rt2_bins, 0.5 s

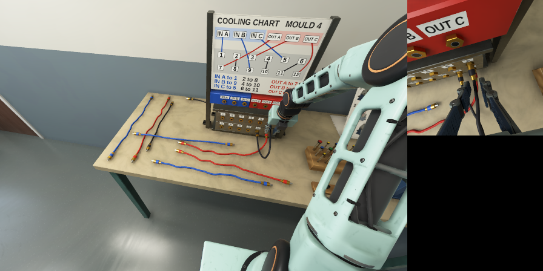R 620 -67 119, 40 -1 -92, -2 -100 0, 24. Base. Head 10 47. Camera -2 149 695, 67 12 -73, 18 -98 0

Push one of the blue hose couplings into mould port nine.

0 104 156 149 128 127 99 210 128 128 128 128 128
